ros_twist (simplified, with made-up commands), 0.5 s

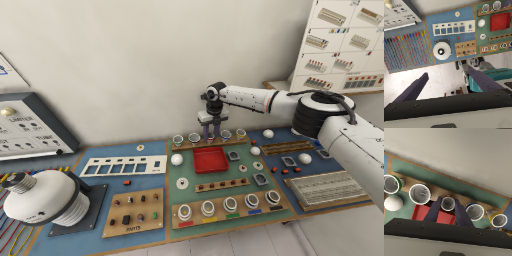R 599 -147 53, 0 0 -100, 24 -97 0, 41. L 268 350 450, 0 0 -100, 0 -100 0, 128. Base. Head -6 43. Camera 152 -8 549, 73 -7 -68, -10 -99 0

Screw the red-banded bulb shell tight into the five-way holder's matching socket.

right_twist: {linear: {x: 0.000, y: 0.002, z: 0.060}, angular: {x: 0.00, y: 0.00, z: 0.00}}
right_gripper: {position: 0.031}
left_twist: {linear: {x: 0.000, y: 0.000, z: 0.000}, angular: {x: 0.00, y: 0.00, z: 0.00}}
left_gripper: {position: 0.128}
cmd_vel: {linear: {x: 0.000, y: 0.000}, angular: {z: 0.000}}
head: {pan: 0.00, tilt: 0.00}
